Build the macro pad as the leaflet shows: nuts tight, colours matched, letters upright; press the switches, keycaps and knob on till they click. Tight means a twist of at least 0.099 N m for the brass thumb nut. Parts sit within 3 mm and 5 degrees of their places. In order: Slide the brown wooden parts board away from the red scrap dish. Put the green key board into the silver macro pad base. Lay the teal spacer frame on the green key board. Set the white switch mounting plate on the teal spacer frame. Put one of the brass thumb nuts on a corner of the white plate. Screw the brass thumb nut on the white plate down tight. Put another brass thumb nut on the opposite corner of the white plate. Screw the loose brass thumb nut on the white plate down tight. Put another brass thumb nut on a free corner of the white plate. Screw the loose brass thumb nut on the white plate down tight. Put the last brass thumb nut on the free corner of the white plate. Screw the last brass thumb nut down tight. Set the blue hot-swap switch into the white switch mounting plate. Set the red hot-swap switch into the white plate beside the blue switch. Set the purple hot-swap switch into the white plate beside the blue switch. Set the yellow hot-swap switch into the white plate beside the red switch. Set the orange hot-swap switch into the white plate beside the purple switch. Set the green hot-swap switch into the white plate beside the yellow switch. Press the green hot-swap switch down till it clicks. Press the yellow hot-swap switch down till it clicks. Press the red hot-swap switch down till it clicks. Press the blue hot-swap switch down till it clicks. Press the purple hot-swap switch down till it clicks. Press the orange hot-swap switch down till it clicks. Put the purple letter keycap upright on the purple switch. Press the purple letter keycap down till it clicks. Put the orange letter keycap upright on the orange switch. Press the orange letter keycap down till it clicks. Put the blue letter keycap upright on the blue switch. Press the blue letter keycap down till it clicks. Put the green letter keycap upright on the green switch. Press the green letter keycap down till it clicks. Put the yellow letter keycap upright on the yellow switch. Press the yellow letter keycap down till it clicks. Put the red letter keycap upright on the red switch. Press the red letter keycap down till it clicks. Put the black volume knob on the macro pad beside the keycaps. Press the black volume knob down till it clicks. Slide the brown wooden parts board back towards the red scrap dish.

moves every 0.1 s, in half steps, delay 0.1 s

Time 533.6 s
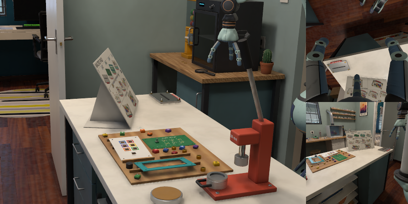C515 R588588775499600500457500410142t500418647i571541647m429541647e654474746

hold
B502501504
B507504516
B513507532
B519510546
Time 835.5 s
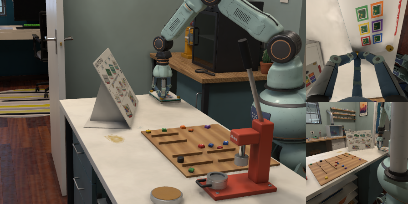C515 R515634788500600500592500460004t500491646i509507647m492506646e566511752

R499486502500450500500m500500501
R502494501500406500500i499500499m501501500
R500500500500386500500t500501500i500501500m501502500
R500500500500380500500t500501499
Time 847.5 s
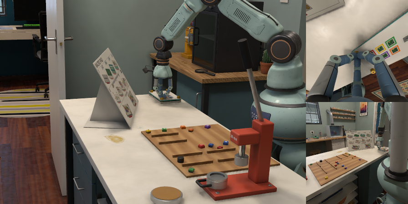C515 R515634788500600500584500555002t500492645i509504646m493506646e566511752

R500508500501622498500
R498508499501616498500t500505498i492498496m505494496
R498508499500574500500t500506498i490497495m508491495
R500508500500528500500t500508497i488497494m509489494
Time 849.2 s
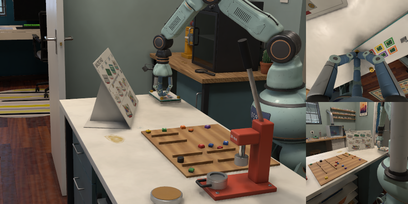C515 R515632788500600500567500574004t500490646i508505646m491505647e567510751

R500502500500380500500
R500500500498382499500
R500500500498380499500
R500504500500388500500
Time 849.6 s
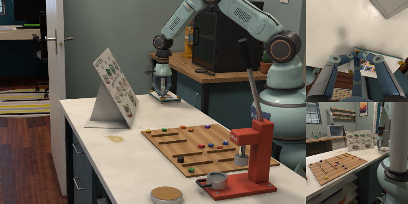C515 R515632788500600500483500598004t500490647i508505646m491505647e567510751

R500512500500430500500
R500520500500484500500
R499520502500546500500
R502522501500596500500i501501502
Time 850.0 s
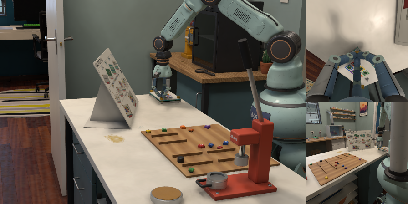C515 R515634788500600500436500577003t500490647i508504645m491505647e566511751

R503522499500618500500
R503522499498620499500i501504503
R503522499498622499500
R504522498499624497500i501507504
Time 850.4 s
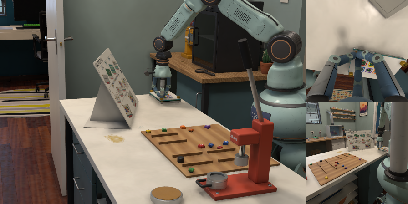C515 R514634788499600500508500600004t500490646i509500644m493508646e566512752

R505520496499620497500i502508505
R507520497498622499500i503509506
R507520497498622499500i504512506m497493500
R505518496499622497500i506514507m495491501
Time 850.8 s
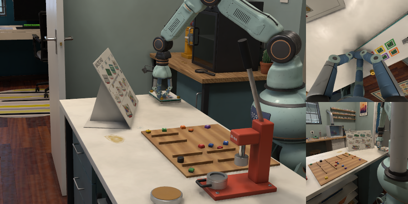C515 R514635788499600500583501555006t500487648i507496643m496512646e566512752

R503518495499624497500i507516508m493490501
R503518495498616499500i508518509m490489502
R503518495498574499500t500503499i510520509m488487502
R502518494499528497500i512522510m485487503
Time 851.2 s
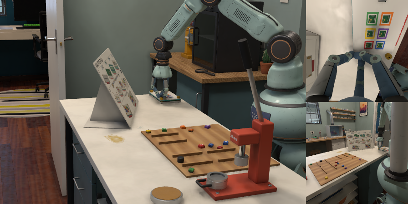C515 R514635789499600501596501471006t500487648i505496642m501513644e566512752

Rt500503499i513524510m483486503
Rt500502499i515526511m482485504
R503514492t500497499i521530510m476487503
R503498492i523532510m473487503
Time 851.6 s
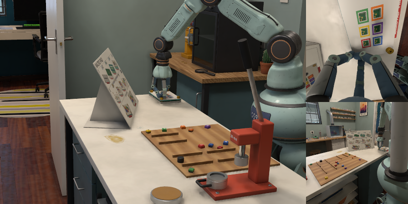C515 R515635789499600501592501460005t500486648i504497642m501513644e566512752

R500484493498494499500t500503499i519531510m478484503
R498486499498452499500i505508503m495492501
R500490500497406501500i490486497m509502500
R500498500497384501500t500502500i487482495m512504499
